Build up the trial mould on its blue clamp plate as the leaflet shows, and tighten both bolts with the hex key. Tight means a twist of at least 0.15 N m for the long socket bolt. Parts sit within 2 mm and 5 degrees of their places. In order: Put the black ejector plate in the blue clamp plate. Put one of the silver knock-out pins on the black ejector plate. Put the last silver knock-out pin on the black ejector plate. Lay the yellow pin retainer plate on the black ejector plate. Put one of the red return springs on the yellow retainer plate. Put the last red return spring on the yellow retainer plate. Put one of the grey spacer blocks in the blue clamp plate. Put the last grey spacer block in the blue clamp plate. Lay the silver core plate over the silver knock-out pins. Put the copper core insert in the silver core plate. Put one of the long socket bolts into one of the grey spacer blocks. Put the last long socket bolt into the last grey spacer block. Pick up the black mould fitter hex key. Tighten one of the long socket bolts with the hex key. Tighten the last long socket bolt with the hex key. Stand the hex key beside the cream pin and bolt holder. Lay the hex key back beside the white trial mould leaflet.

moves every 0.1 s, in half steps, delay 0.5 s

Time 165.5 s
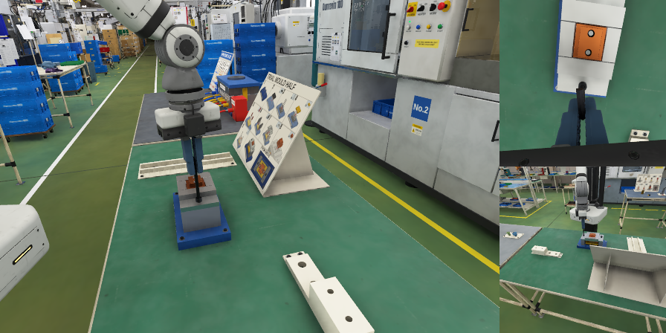C524 R470564390500600500597500526006e409445354

R501500502501628502500
R498500501502628499500
R498500501502628499500
R500500500502628499500
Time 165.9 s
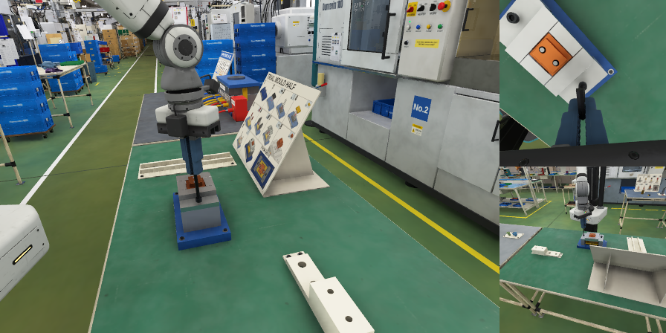C524 R470564390500600500574500433006e408445354

R501500502503628501500
R500500500503628501500
R500500500503628501500
R500500500502628499500
